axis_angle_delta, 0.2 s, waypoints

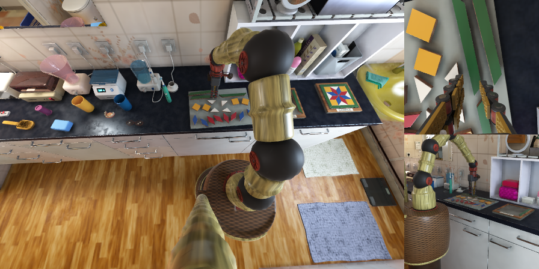R 625 171 60, -1 -1 -100, 100 0 -1, 29. Camera 34 199 812, 36 3 -93, 9 -100 0

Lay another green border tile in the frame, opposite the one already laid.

position: -0.1 4.6 -0.5; rotation: 0.07 -0.06 1.00 6.5
